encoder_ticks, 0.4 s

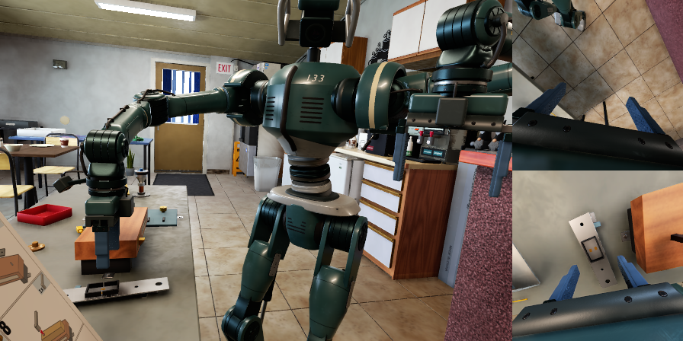R joints 80 19 -99 63 87 -75 -95, 563 -122 92, 0 0 -100, -65 -76 0, 70. L joints 7 101 2 122 104 -92 32, 327 392 301, 0 0 -100, 0 100 0, 110. Torso joints 456. Base. Camera 843 443 373, -78 -60 -17, -61 79 7
2960,2268,927,2768,3037,1190,972,70,2128,3202,2072,3436,3237,1004,2408,110,456,0,0,2048

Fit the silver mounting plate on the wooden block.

2932,2239,924,2721,3021,1212,859,70,2130,3201,2070,3435,3237,1004,2407,110,456,0,0,2048
